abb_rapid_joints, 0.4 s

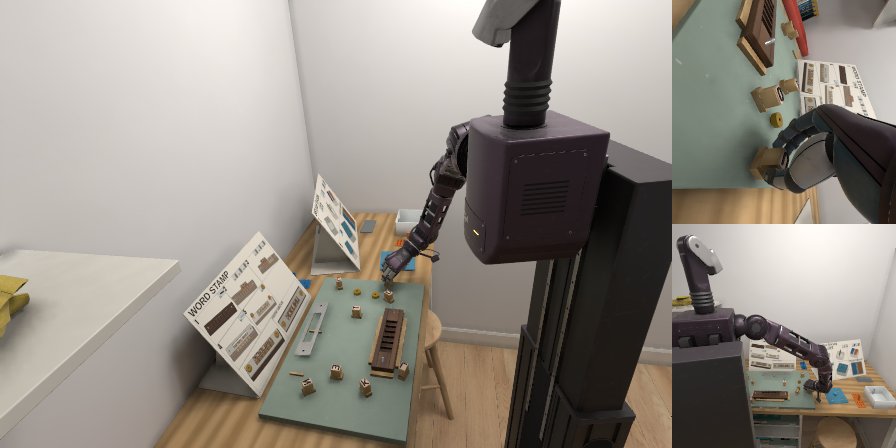R joints -13 64 -56 53 38 47 -11, 236 -481 53, 44 -22 -87, 67 73 15, 22, tips 13 20 105, 20 54 106, 5 55 106, -8 34 56, -17 33 50. Torso joints 888. Base. Camera 324 617 835, 6 -89 -45, -99 -1 -11
MoveAbsJ [-13.5,63.5,-55.8,53.1,38.4,46.9,-11.4], vmax, fine, tool0;
g_MoveTo 21.8;
Set_thumb [12.7,20.1,104.8];
Set_index [20.0,54.4,105.8];
Set_middle [5.2,54.6,105.6];
Set_ring [-8.5,33.8,55.8];
Set_little [-17.4,32.7,49.9];
Set_torso [888.2];
Set_base [0.0,0.0,0.0];

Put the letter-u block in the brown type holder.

MoveAbsJ [-16.1,72.2,-55.9,64.7,35.6,47.1,-13.8], vmax, fine, tool0;
g_MoveTo 4.6;
Set_thumb [14.7,39.7,98.7];
Set_index [19.0,46.3,102.5];
Set_middle [5.2,47.6,102.4];
Set_ring [-8.4,33.8,52.8];
Set_little [-17.4,32.7,47.9];
Set_base [-0.1,0.0,0.0];
